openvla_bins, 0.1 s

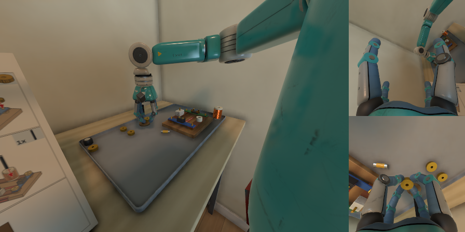R -103 9 447, -1 91 41, -78 -27 57, 20, tips 0 -17 122, 18 0 122, 0 16 122, -16 0 123. L -193 -194 8, 38 -31 87, 88 42 -23, 126, tips 0 73 123, 73 0 123, 0 -73 123, -73 0 123. Base. Head -51 24. Camera 250, 0 -91 -41

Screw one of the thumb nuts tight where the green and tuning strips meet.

139 117 133 128 132 130 11 128 128 128 128 128 128 128 128 128 128 128 128 128 128 128 128 128 128 255 128 128 128 128 128 128 128 128 128 128 128 128 128 128 128 128 128
